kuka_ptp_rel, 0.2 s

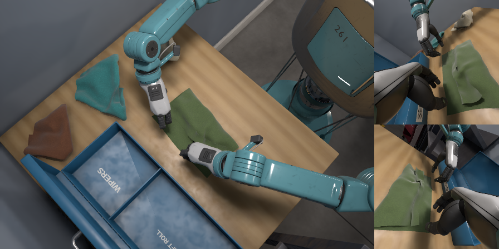R joints 64 28 -46 63 79 -74 -50, 594 -180 911, 0 0 -100, 35 94 -1, 40, tips 15 20 125, 21 74 125, 4 74 125. L joints 77 15 -77 68 75 -53 -10, 583 -3 910, 0 1 -100, -52 85 0, 39, tips 15 -20 124, 21 -74 125, 4 -74 125. Torso joints 317. Base. Camera 713 105 1773, -17 -24 -96, -82 57 1

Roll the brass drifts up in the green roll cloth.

R: PTP_REL {A1 2.05, A2 -3.09, A3 -0.57, A4 -7.49, A5 1.00, A6 -1.08, A7 -6.70}
R: GRIP(39.8)
L: PTP_REL {A1 -0.71, A2 -1.02, A3 0.85, A4 -4.05, A5 3.61, A6 -0.48, A7 -7.78}
L: GRIP(38.8)
